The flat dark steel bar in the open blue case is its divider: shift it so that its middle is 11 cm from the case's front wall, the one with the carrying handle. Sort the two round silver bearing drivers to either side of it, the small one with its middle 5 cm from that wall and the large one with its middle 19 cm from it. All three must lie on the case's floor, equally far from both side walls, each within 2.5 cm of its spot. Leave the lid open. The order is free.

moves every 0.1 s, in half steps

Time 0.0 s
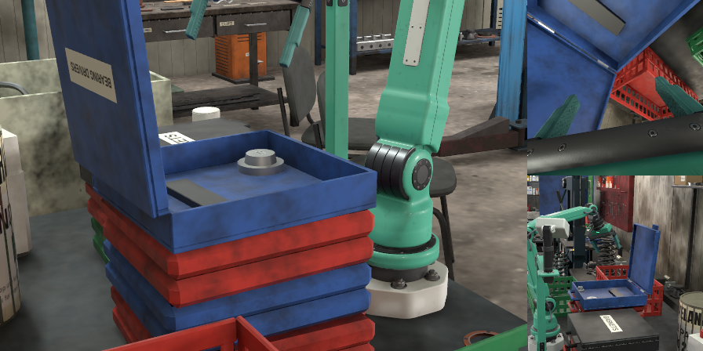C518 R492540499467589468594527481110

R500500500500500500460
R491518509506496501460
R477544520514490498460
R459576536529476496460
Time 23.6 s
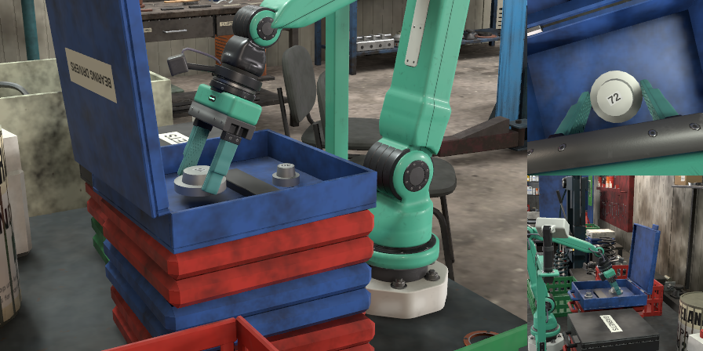C518 R476589516462590479451500587071

hold
R501512498
hold
hold
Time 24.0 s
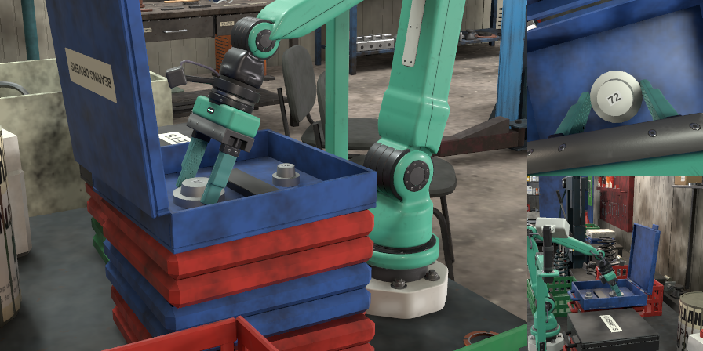C518 R476592515462590478450500587071

hold
R500500500500500500526
hold
hold
hold
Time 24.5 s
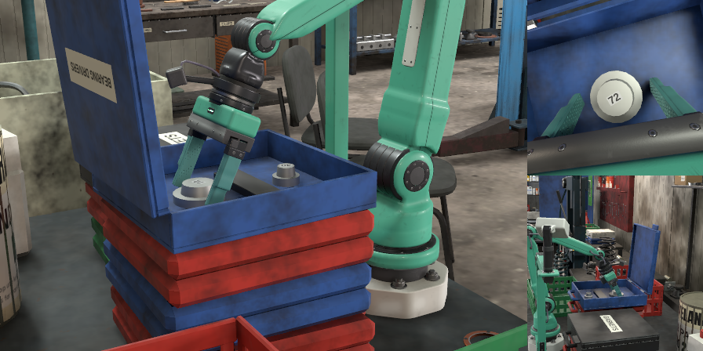C518 R476592515462590478450500587097

R500496500
R502470501
R504440502498500504500
R506406505491500514500
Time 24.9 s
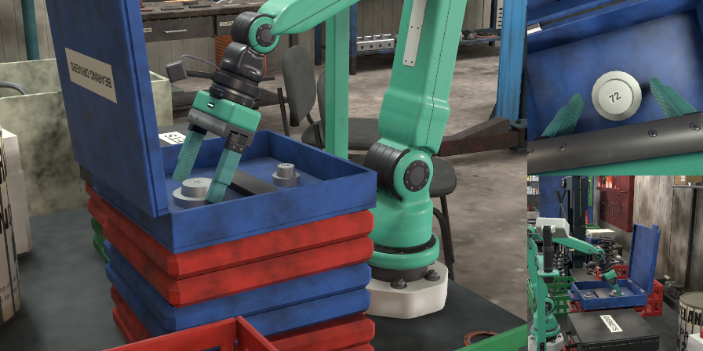C518 R476588515462590478450500587097

R512386508484500530500
R521380512476500542500
R528384516472500549500
R532402517476500542500
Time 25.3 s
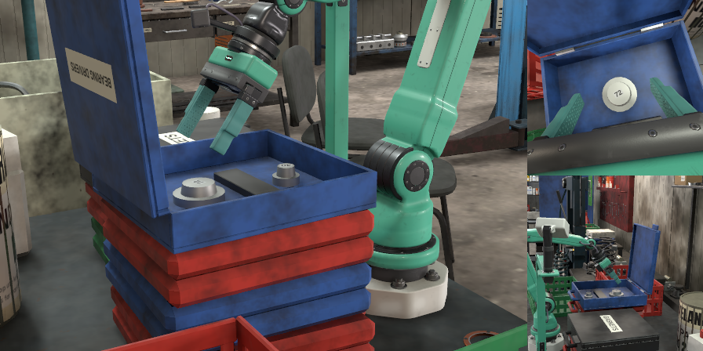C518 R479571516446579469450500587097

R530422516482500533500
R521450512489500519500
hold
hold
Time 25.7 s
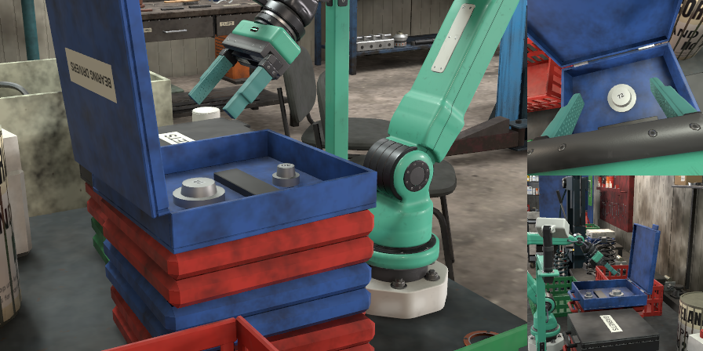C518 R482561519436567463450500587097

hold
hold
hold
hold
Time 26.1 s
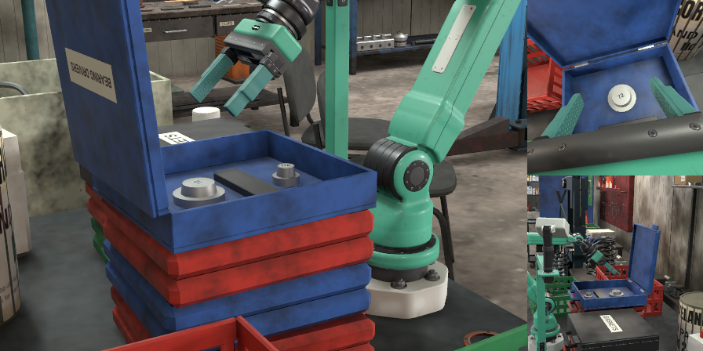C518 R483560519436567463450500587097

hold
hold
hold
hold
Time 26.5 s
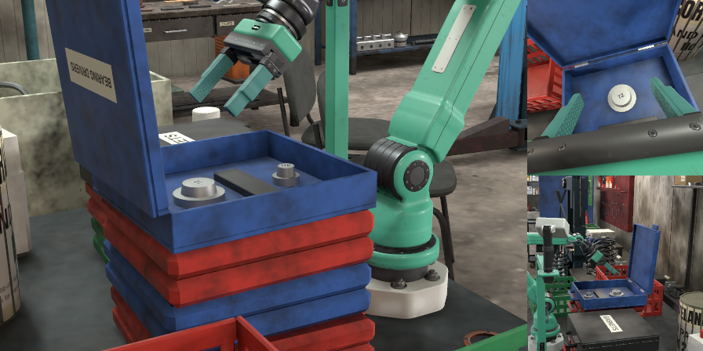C518 R483560519436567463450500587097

done
